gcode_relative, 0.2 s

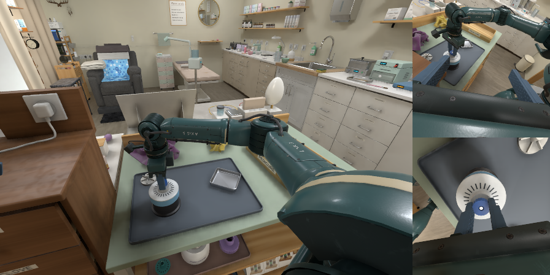R 523 -244 918, 0 -1 -100, 82 -58 0, 27. L 424 52 1173, -10 -93 -35, -99 7 10, 110. Base. Camera 97 -60 1356, 64 -57 -51, -66 -75 0

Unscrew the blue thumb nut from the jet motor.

T1 G91 G1 X-0.5 Y-0.8 Z0.1 A0.5 B0.2 C23.9 S0.0
